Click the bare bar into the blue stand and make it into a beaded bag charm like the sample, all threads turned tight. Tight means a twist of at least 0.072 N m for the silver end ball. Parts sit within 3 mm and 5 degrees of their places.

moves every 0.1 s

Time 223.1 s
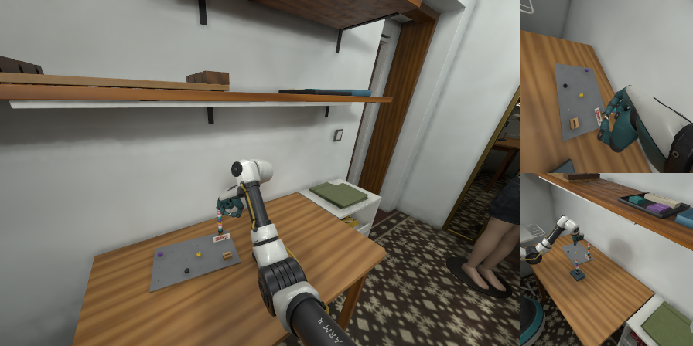C524 R476610386500600500405500530004t518532606i518557607m507545565r490542557l478541553e513603316

B484474437
B486477444
B489482457
B493489474
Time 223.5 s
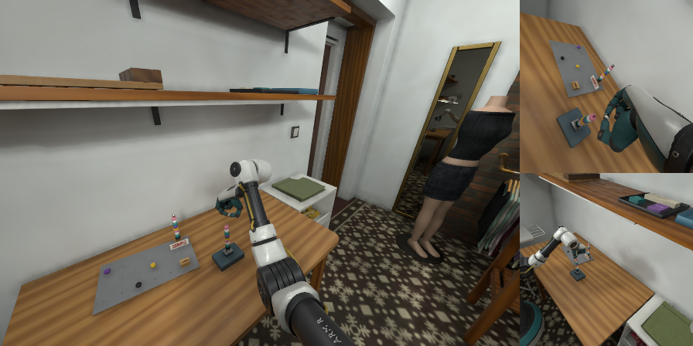C524 R475610386499600500405499530004t518532606i518557607m507545565r490542557l478541553e513603317

hold
hold
hold
hold
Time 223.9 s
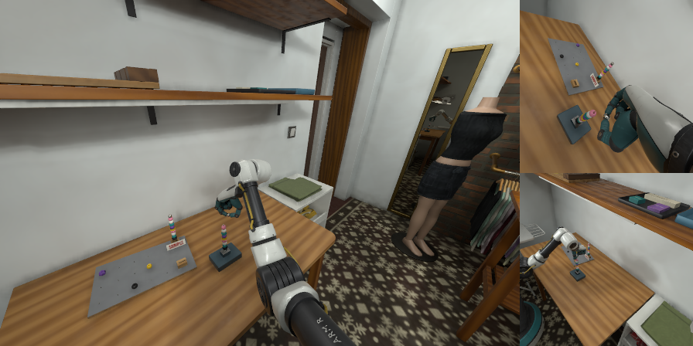C524 R475610386500600500405500530004t518532606i518557607m507545565r490542557l478541553e517602317

hold
hold
hold
hold
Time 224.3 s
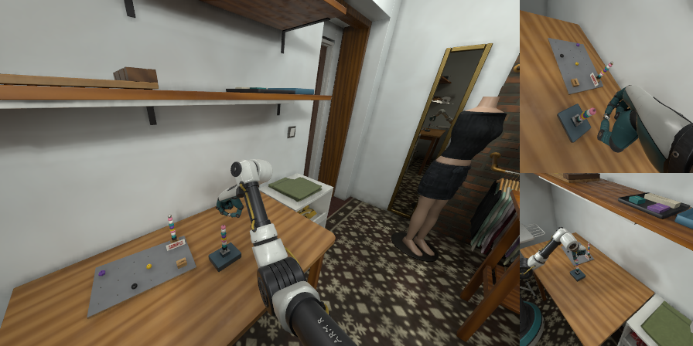C524 R476610387500600500405500530004t518532606i518557607m507545565r490542557l478541553e517603317

R493504500500499500500
R488509502
R489508501
R493503500
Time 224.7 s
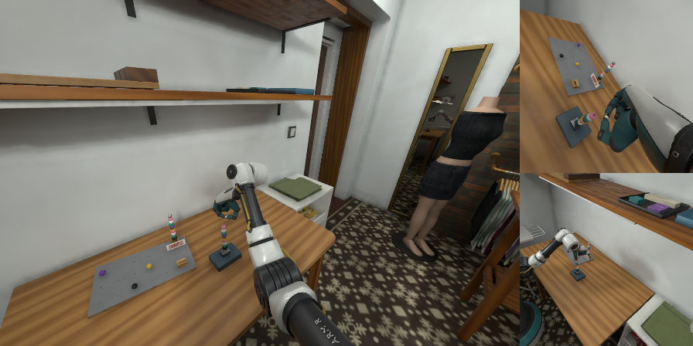C524 R472613387500600500404500530004t518532606i518557607m507545565r490542557l478541553e515602316

R497500499
hold
hold
R497501495
R495503492
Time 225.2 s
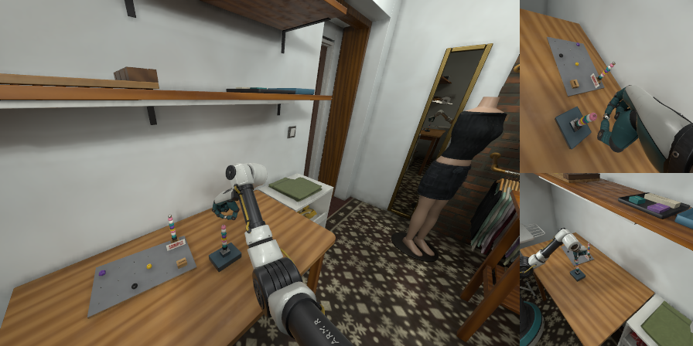C524 R472614387500600500404500530004t518532606i518557607m507545565r490542557l478541553e514603316

R494504491
R495504492
R496503495
R498502497
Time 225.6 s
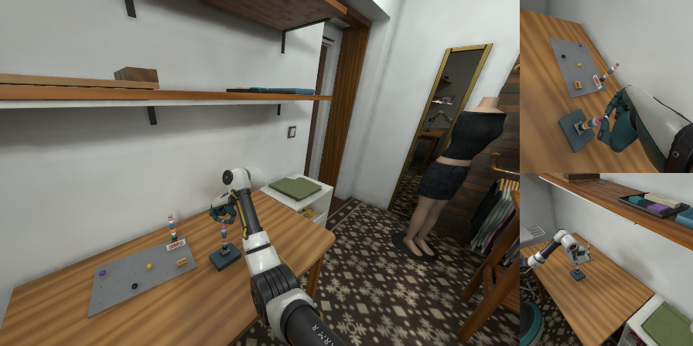C524 R470616385500600500404500530004t518532606i518557607m507545565r490542557l478541553e513606314

hold
R500500498
hold
hold
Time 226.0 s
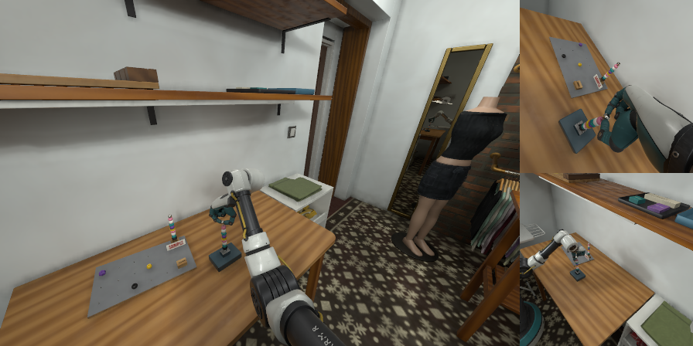C524 R470617384500600500404500530004t518532606i518557607m507545565r490542557l478541553e513606313

hold
R501498499
R501498498
R501498498
hold
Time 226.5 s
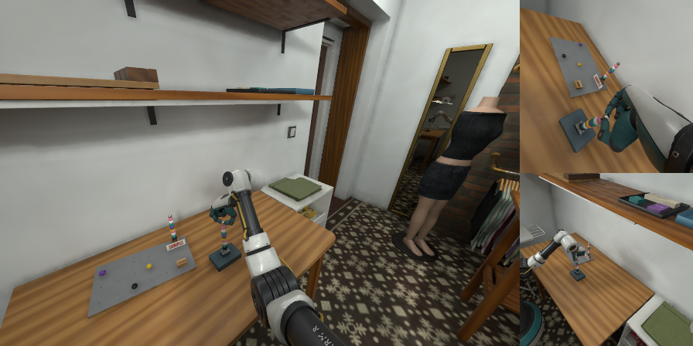C524 R470617384500600500404500530004t518532606i518557607m507545565r490542557l478541553e513606313

hold
R500499498
R500501498
R500502498
R500502499
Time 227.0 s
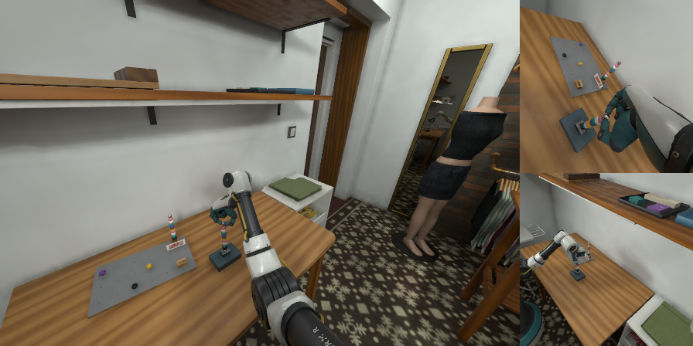C524 R470618384500600500404500530004t518532606i519557607m507545565r490542557l478541553e514607313

R500503499
R500504498
R500503498
R500496498
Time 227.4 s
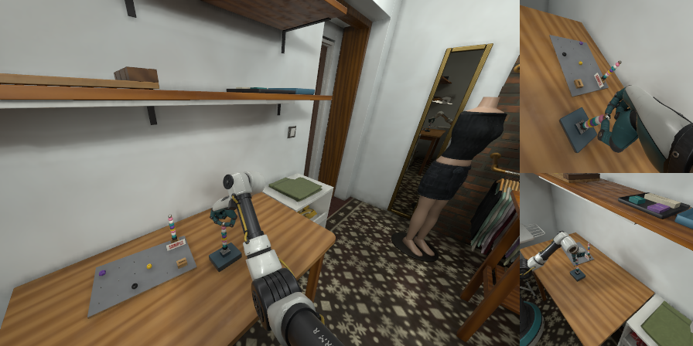C524 R470619384500600500404500530004t517532606i519557607m507545565r490542557l478541553e514608313

hold
hold
hold
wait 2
R500497498500505500500t499501500m500500499r500501499l500501499
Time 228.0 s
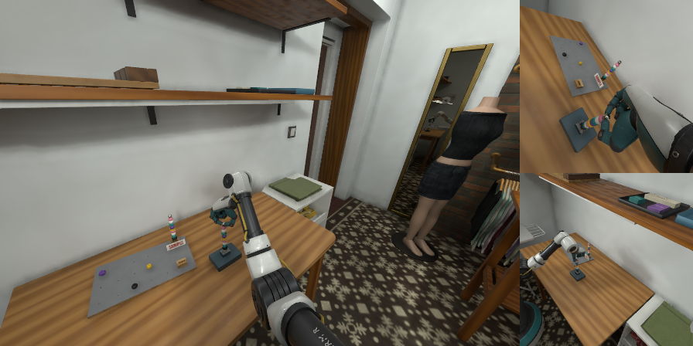C524 R470619384500600500404500530004t517532606i518557608m507545565r490542557l478541553e514607313

R500498498500513500500i501494497
R500498498500528500500
R501498498500541499500t500502499m500500499l500500499
R501498498500547499500
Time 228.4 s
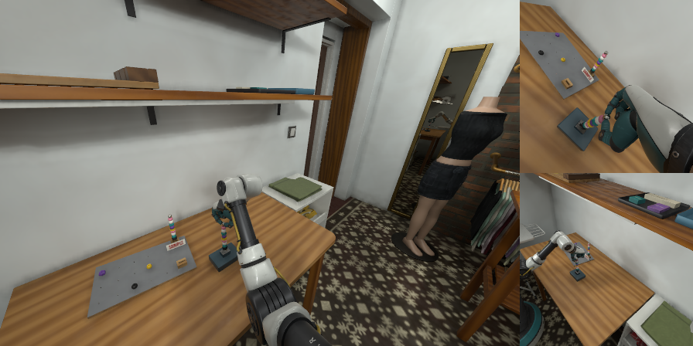C524 R470619384500600499421500561004t516532607i518557608m507545564r490543557l478542551e510612308

R501498498501548500500
R501498498501549500500
R501499498501549499500
R501498498500549499500
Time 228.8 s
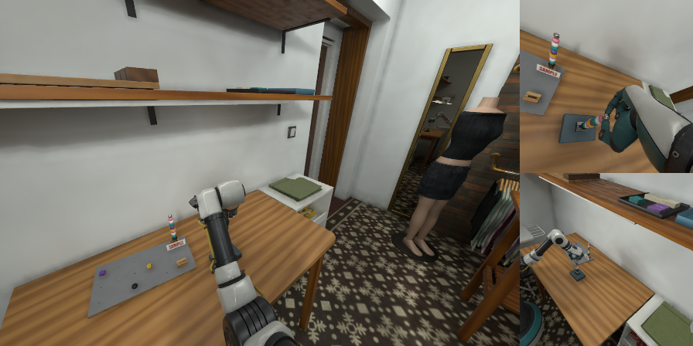C524 R471619384499600499478500598003t516533607i518557608m507545563r490543557l478542551e500614299

R500498498500548499500
R500498497500549499500
R500498497500545499500
R500498498501529499500
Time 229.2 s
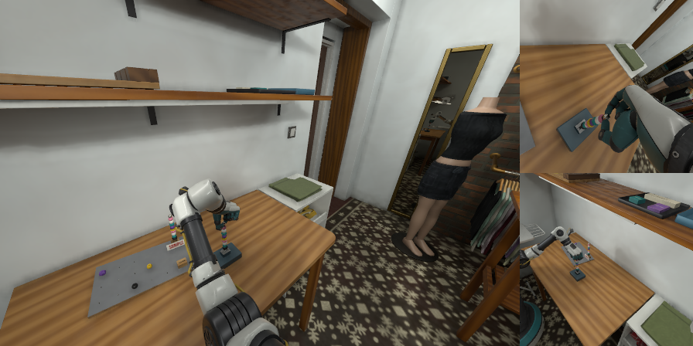C524 R471619384499600499544501590003t516533607i518557608m507545563r490543557l478542551e492607298

R500498498501511499500
hold
hold
R500499498500499500500t501501499i501496498r500500499
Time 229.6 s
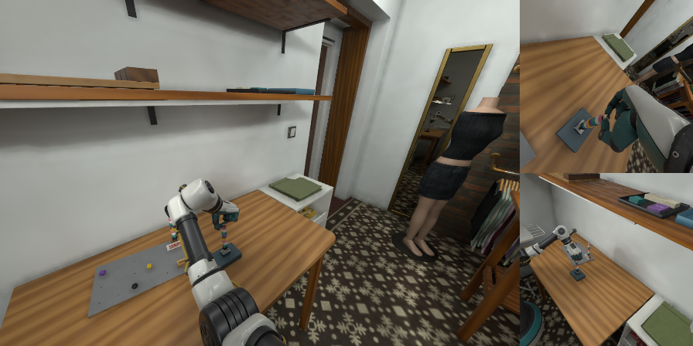C524 R472619384500600500553500585003t516532607i518557608m507545563r490543557l478542551e491606298

R500500498500495500500t500500499i500499499r500500499
R499500498500477500500t500499500i500501500r500500501
R499500499500458500500t499496501i499503500r500500501
R500499499500447500500t499495501i499504500
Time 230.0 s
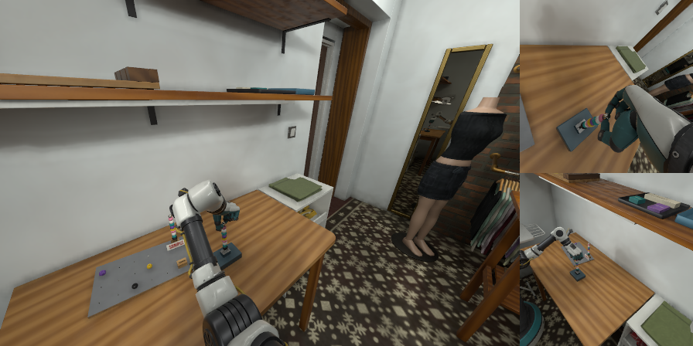C524 R471619384500600499525500597006t517531607i518560608m507545563r490543557l478542551e493611297

R500498500500445500500t500496500
R499498500500445501500t500500499
R499498500500446501500i500502500m500499503r500500502l501499502
R499497500500445501500t501502500m500499507r500498503l500499503
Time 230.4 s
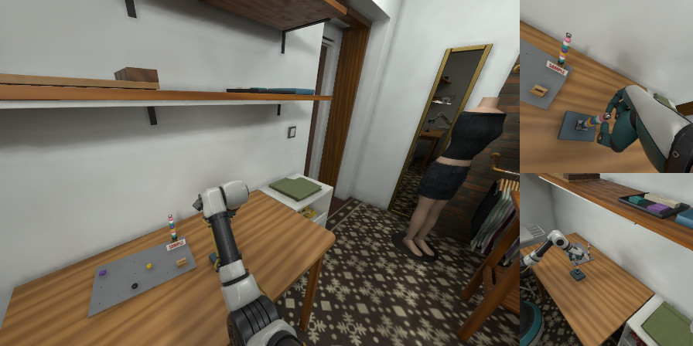C524 R471620384501600499450501586010t516528607i518563608m507544564r490543557l478541551e504615302

R499497499500445501500t501501500m500498507r500497504l501497504
R499497499500445501500i500501500m500500506r500499503l501499505
R498497499500447501500m500500504r500500502l500500503
R498497499500452501500m500501503r500500502l500500503
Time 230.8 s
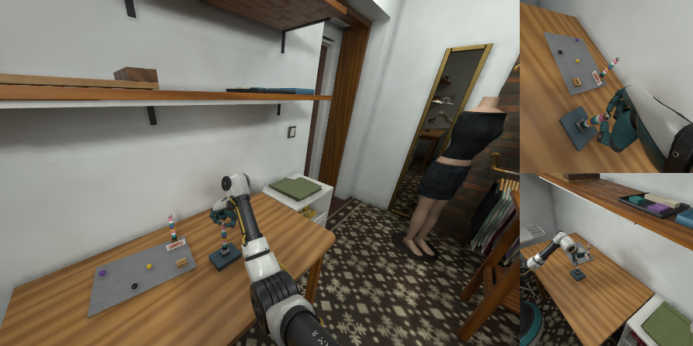C524 R470620384501600500404501527009t517529607i518564608m507543572r490541562l479539557e514607313

R499498498500456501500r500500502
R499497498499465501500m500500501r500500502l501499502
R500497498500481500500r500500502
R500497498500493500500r500500502l500500501
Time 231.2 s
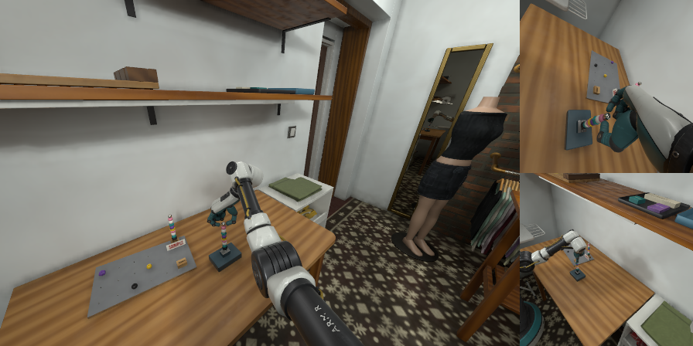C524 R470619384500600500402500478010t517529607i518564608m507543574r490540564l479539559e513593320

Rr500500502
hold
Rt500504500i500496500
Rt500505500i500495500
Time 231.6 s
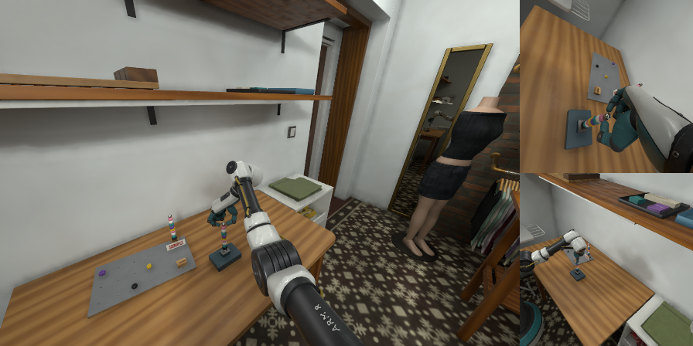C524 R470619384500600500403500477009t517530607i518564608m507543574r490540566l478539559e513592320

Ri500495500
Ri501495500
Rt500499499i500498499
Rt501501498i501497498m500500498r500500498l501501499
R500499498500502500500t501503497i501496496m500500497r500500497l501501497
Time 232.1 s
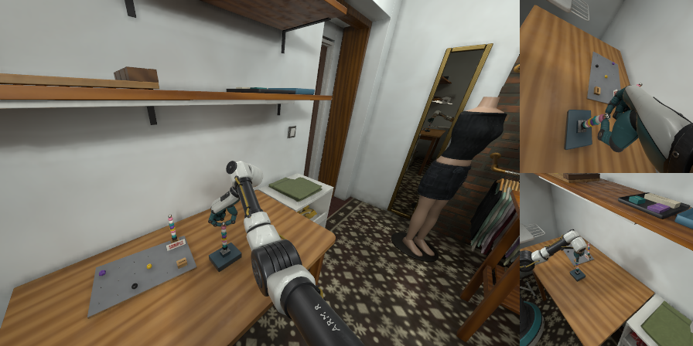C524 R470619384500600500403500477004t517533606i518559608m507543573r490541565l479539559e513592320

R500499498500514500500t501504498i501496497m500500497
R501498499500529500500t501505498i501495498m500500497r500500497l501500497
R501498498500540500500t500504499m500500497r500500497
R501498498500546500500m500500497l500500498
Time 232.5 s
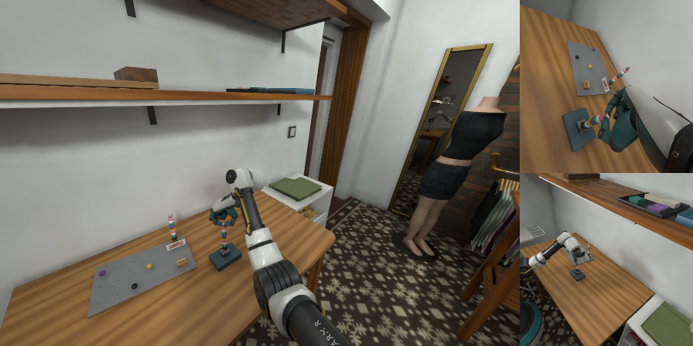C524 R470619384500600500402500520003t517534606i519559608m507543569r490540561l479540555e515604315

R501498498500549500500m500500497r500500497l500500498
R501498498500551499500m500500497l500500498
R501498498500552499500
R500498498500552499500t501504498m500500497r500501498l500501498
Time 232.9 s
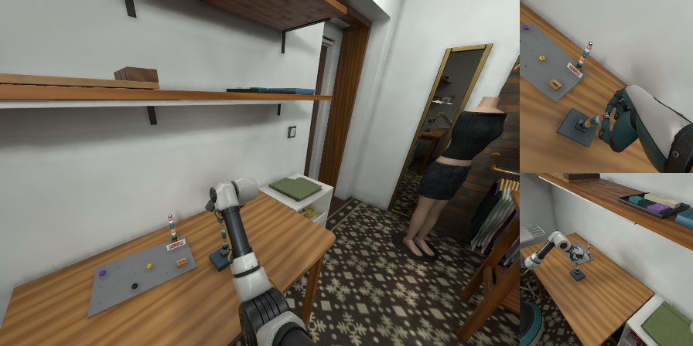C524 R471619384500600499440500580002t517534606i519559608m507543565r490540559l479540553e508614305

R500498498501552499500
R500498497501552499500
R500498497500552499500m500501499r499501499l500501499
R500498498500551499500
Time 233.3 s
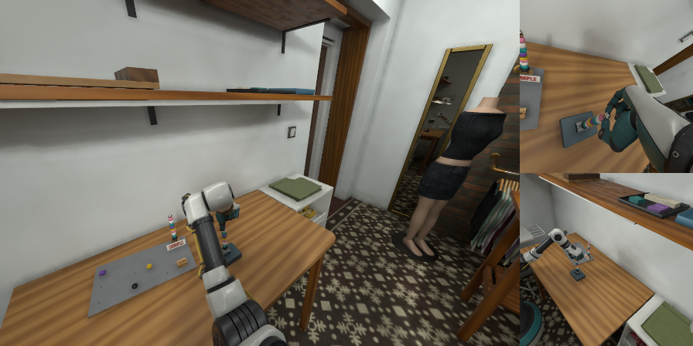C524 R471619384499600500501500600002t517534606i519559608m507544563r490541557l479541552e496613297

R500498498500552499500
R499498497500552499500r500501499
R499498498500549499500
R499498498500543499500
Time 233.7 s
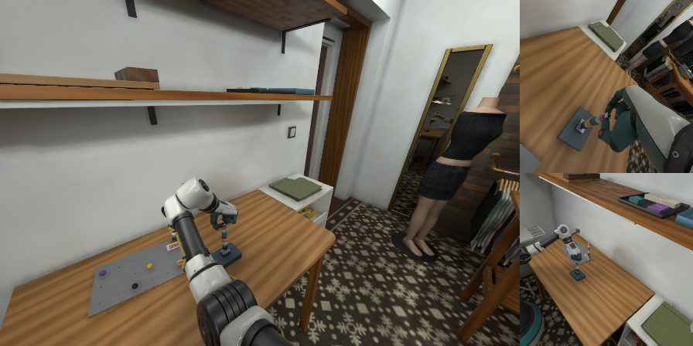C524 R471619384500600500573500568003t517534606i519559608m507544563r490542556l478542551e490602300

R499498498500538500500
R500498498500530500500
R500498498500515500500
hold
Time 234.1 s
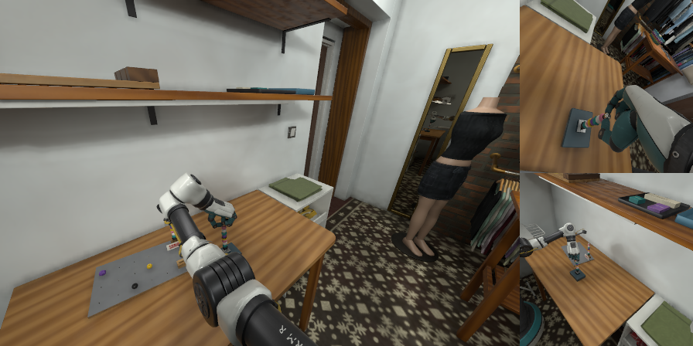C524 R471619383500600500592500540003t517534606i519559608m507544563r490542556l478542551e488588305

hold
Rt501503499
R500499498500496500500t500501499i500498499
R500499499500484500500t500499500i500501500
R501499499500471500500t500497500i500503500
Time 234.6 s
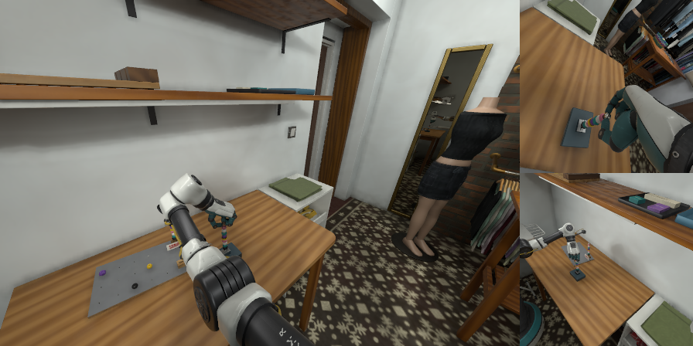C524 R471619383500600499588500548003t517534606i519560608m507544563r490542556l478542551e488592304

R501499499500463500500t500495502i500504500
R501499499500457500500t500496501
R500499499501452500500t500499500m500500501r500500501l500500501
R500499499501449500500i499501500m500499505r500499502l500500503
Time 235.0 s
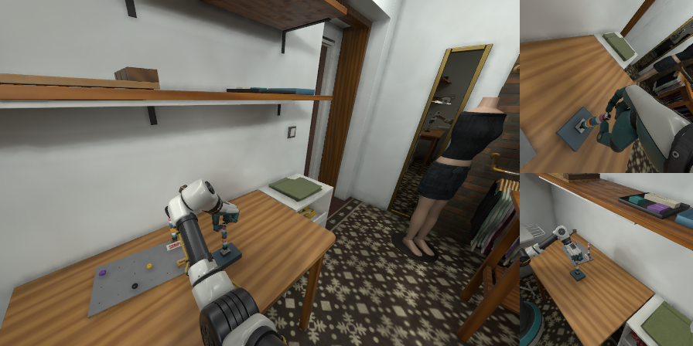C524 R471620384500600499545501589010t517529607i519563608m507544563r490542556l478542551e492608298

R500498500500448500500m500500506r500498506l500499503
R500498500500448500500m500500506r500499504l501498505
R499498500500448500500m500500506l500499503
R499498500500449500500m500499505r500500502l500500503
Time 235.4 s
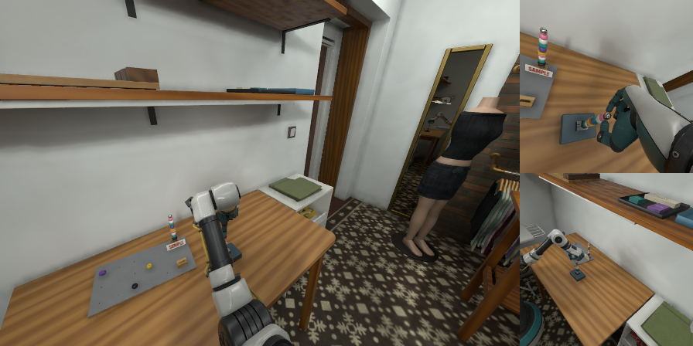C524 R471620384501600500473501596009t517530606i518564608m507544571r490541561l478540556e500615299

R499498500500449501500r500500502l500500502
R499498499500449501500
R499498499500448501500r500500502
R498498499499449500500r500500502l500500501
